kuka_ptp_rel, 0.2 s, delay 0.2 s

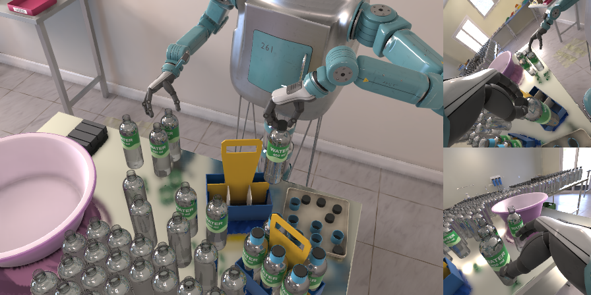R joints -38 28 15 132 34 -30 64, 349 -294 166, 50 65 -57, 79 -61 0, 77, tips 15 1 125, 21 93 125, 4 93 125. L joints 84 57 -71 124 93 -65 -1, 384 137 343, 0 -1 -100, -38 92 -1, 21, tips 15 -28 124, 21 -63 125, 5 -64 125. Torso joints 443. Base. Camera 1123 385 1003, -61 -36 -71, -52 85 2

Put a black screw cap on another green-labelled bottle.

R: PTP_REL {A1 -0.08, A2 0.03, A3 0.03, A4 0.00, A5 0.05, A6 0.09, A7 -0.01}
L: PTP_REL {A1 0.16, A2 -3.24, A3 -0.61, A4 -3.81, A5 -1.15, A6 -0.35, A7 -0.54}
L: GRIP(6.0)
